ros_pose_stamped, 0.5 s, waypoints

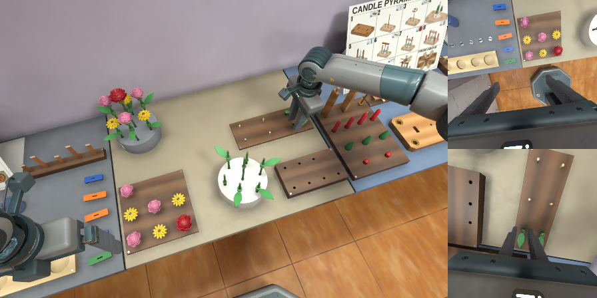R 725 -275 43, 0 0 -100, 100 6 0, 30. L 442 354 245, 0 0 -100, 0 -100 0, 128. Base. Camera 298 90 793, 47 -12 -88, -29 -96 -2
right_pose: {position: {x: 0.7253, y: -0.2751, z: 0.0435}, orientation: {x: 0.685, y: 0.729, z: 0.000, w: 0.003}}
right_gripper: {position: 0.0300}
left_pose: {position: {x: 0.4424, y: 0.3539, z: 0.2447}, orientation: {x: 1.000, y: 0.000, z: -0.001, w: 0.001}}
left_gripper: {position: 0.1280}
base: {forward: 0.0000, left: 0.0000, turn_left: 0.000}

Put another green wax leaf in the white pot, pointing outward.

right_pose: {position: {x: 0.7269, y: -0.2766, z: 0.0312}, orientation: {x: 0.701, y: 0.713, z: -0.001, w: 0.003}}
left_pose: {position: {x: 0.4424, y: 0.3537, z: 0.2447}, orientation: {x: 1.000, y: 0.000, z: -0.001, w: 0.001}}
